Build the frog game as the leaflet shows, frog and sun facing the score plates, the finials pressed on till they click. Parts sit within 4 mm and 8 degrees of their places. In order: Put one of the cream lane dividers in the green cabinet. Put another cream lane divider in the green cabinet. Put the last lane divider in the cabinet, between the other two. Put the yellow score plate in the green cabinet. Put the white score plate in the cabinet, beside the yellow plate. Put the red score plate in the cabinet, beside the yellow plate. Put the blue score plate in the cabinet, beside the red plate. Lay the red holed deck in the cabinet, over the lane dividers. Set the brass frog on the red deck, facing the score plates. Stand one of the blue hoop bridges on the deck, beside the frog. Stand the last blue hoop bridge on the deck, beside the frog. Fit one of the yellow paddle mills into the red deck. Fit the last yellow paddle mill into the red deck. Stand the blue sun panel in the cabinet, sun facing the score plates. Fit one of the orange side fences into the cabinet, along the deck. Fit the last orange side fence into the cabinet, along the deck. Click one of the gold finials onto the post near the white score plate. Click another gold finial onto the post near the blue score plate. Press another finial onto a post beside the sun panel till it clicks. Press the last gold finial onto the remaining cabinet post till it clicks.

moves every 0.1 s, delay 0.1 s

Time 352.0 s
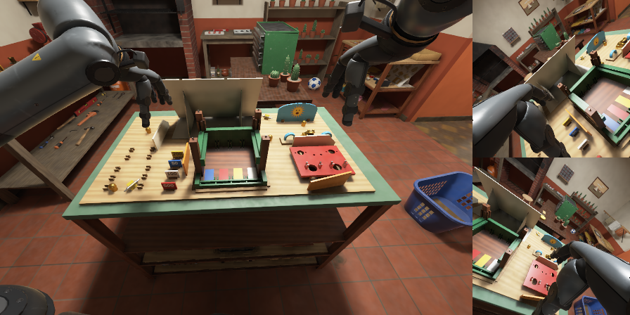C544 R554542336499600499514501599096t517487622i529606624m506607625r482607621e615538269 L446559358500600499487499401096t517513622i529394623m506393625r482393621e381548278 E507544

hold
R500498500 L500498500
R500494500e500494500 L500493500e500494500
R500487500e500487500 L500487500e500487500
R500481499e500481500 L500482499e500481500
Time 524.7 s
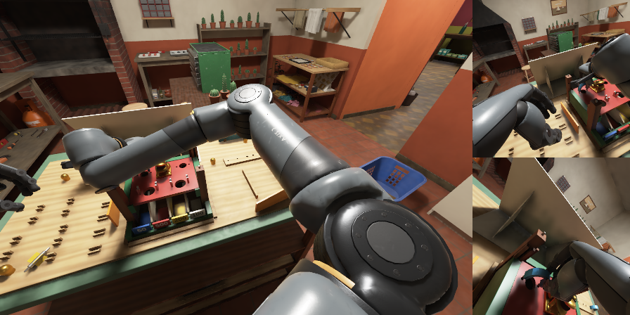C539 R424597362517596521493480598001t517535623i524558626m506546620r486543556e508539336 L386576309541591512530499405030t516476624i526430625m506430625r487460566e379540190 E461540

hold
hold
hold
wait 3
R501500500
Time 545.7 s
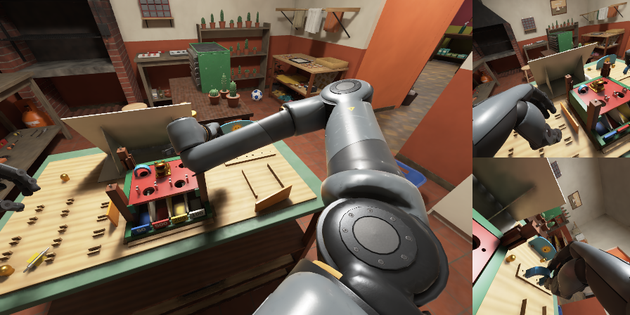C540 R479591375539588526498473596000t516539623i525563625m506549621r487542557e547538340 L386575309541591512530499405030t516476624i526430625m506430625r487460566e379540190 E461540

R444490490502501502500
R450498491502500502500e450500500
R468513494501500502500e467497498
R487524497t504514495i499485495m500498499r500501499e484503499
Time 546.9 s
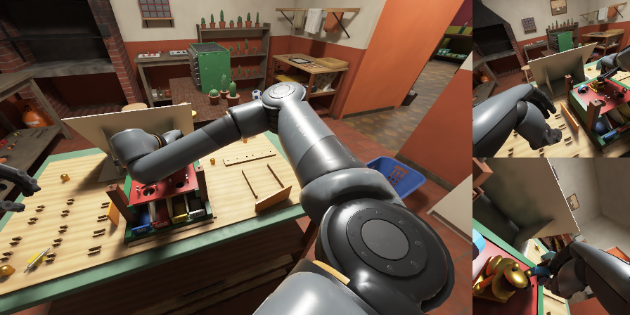C540 R454596371537589528500470595000t517539623i525562625m506548621r486543556e526540341 L386576309541591512530499405030t516476624i526430625m506430625r487460566e379540190 E461540

R501503499499498499500
R501506499499497499500
R501504500499498499500
R500502500
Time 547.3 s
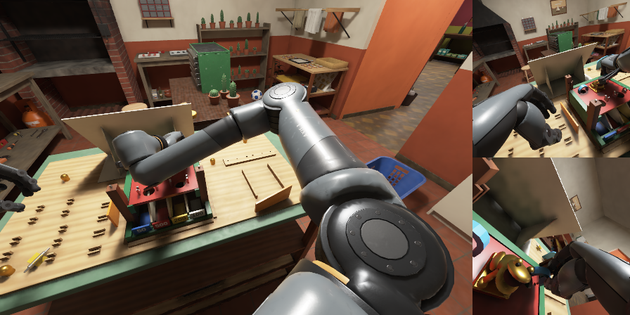C539 R455597371537589528497472596000t517539623i525562625m506548621r486543556e527540341 L386576309541591512530499405030t516476624i526430625m506430625r487460566e379540190 E461540

R500503500
R500507499
R500507500
R500506500
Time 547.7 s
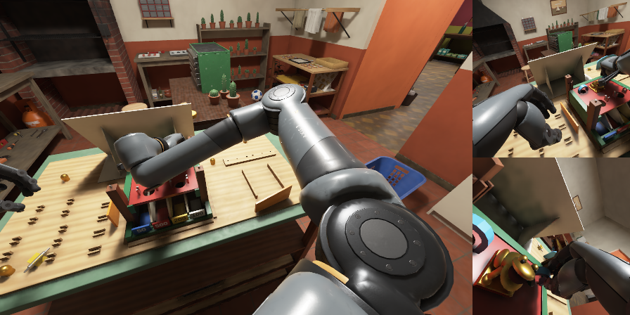C539 R455599371537589528496472596000t517539623i525562625m506548621r486543556e526541341 L386576309541591512530499405030t516476624i526430625m506430625r487460566e379540190 E461540

R500504500
hold
hold
hold
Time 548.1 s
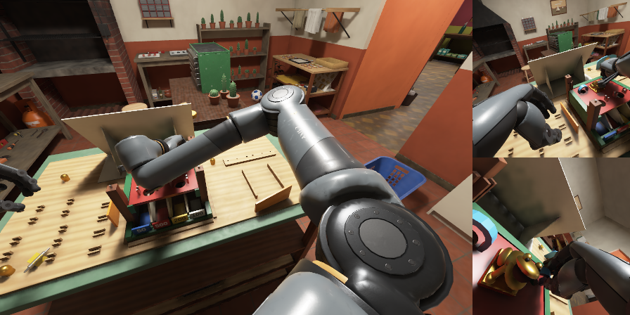C539 R454600371537589528497472596000t516539623i525562625m506548621r486543556e526542341 L386576309541591512530499405030t516476624i526430625m506430625r487460566e379540190 E461540

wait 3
Rt505514495i499484494 E509501
E532505
E565510
E597514
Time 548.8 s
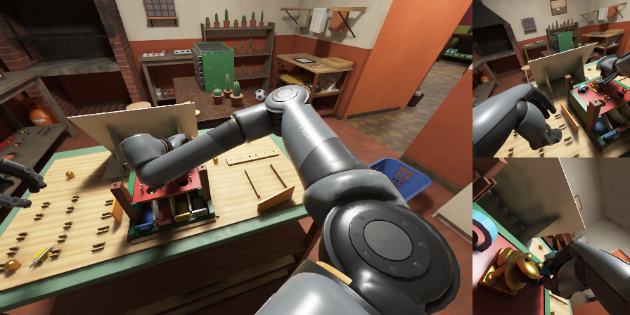C540 R460600373538589526500472596000t517539623i525562625m506548621r486543556e531542340 L389576314541591510526499404030t516476624i526430625m506430625r487460566e378540195 E463540

E616517
E619517
E604515
E572511
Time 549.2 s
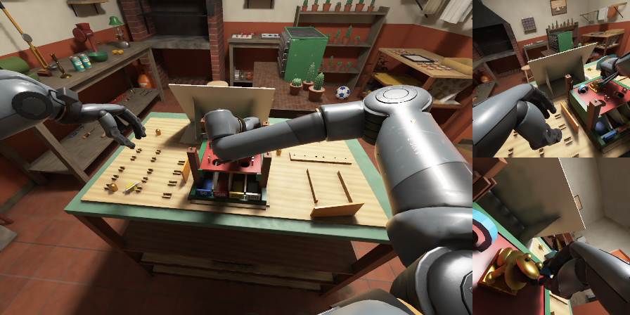C544 R527599376546589507542472586000t517539623i525562625m506548621r486543556e576540316 L437574353542591491482499402030t516476624i526430625m506430625r487460566e376538251 E488544

hold
hold
hold
hold
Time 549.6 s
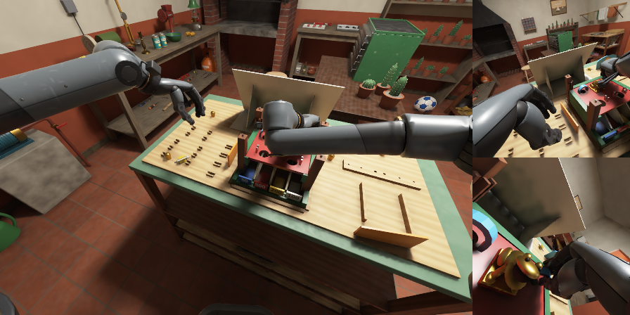C546 R562598365546589496562472573000t517539623i525562625m506548621r486543556e596539295 L470573365538591481458499409030t516476624i526430625m506430625r487460566e385537281 E503546

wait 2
Rt505513496i499485495 L499500500500499500500
Rt502506498i499493498m500499500 L494499502501496503500t500502500i500499500m500498500
Rt500500499i500501500m500501500 L486502505501491508500
Rt500499500 L478514508502485513500i500499500
